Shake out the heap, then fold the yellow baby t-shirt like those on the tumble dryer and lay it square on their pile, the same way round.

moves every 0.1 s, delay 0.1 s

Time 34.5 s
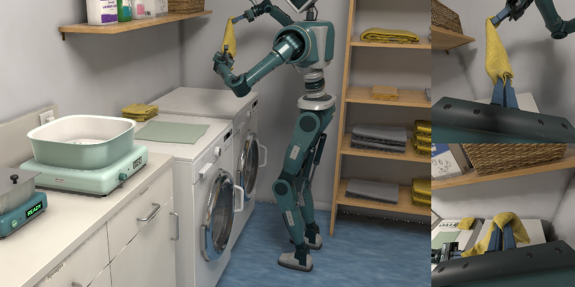C519 R524556981408538504504500600005e632576999 L517599936520492598587547486003e528615811

R503519503500493499500 L501492495486499512500
R502520503500493499500 L500492495486499512500e481445493
R502520502500494499500 L501492495486499512500e484443496
R503519503500494499500 L500492495486500512500
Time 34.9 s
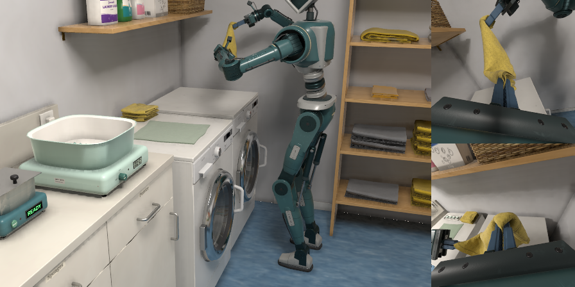C519 R525564982408539495495500600005e638578999 L518596934518515597578557476003e519594806

R503519502500493499500 L500492495486500512500
R503519503500493499500 L500491495485499512500
R503519503500493499500 L500491495486499512500
R503519503499493499500 L500491494486499512500
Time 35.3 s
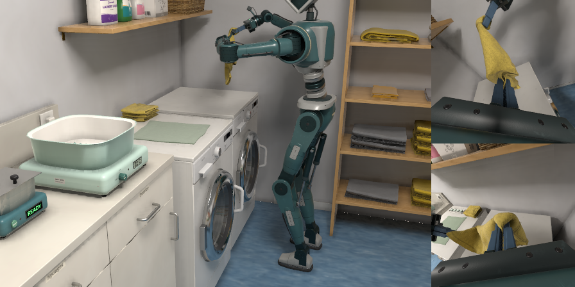C519 R526572983409540487486500599005e643580999 L518593932513537592568564464003e516575806

R502519502499493499500 L499491494486499512500e500466507
R502519499500493500500 L497490494487496512500e501468507
R502520496500493500500 L496488495489493511500e502471507
R501521492500492499500 L493487494491490511500
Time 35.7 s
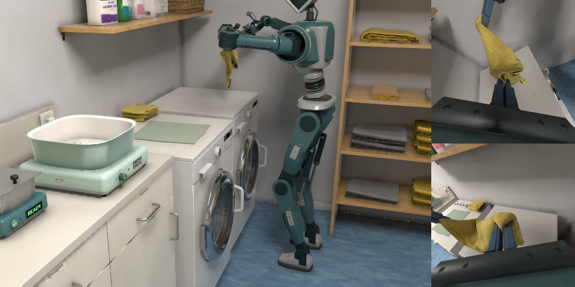C519 R527581984411541478476500597005e647582999 L517588929500557582557568453003e516559809

R500520490500491499500 L491486494492488511500
R499520489500491500500 L490485494492487511500
R500521490500491500500 L491485493492487511500
R500521490500491499500 L491484493493487511500
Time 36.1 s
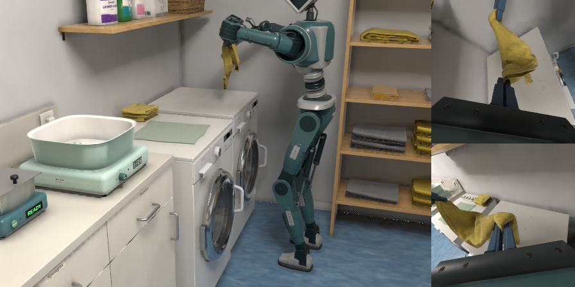C519 R527588981414541469466500594005e647584999 L514583927480564574554570454003e517551811

R500520490500491499500e497507499 L491484493493487511500
R500520489500491500500e496506499 L491484493492487511500
R500520490500492500500 L491484493492487511500
R501517492500493499500 L493487494494490509500
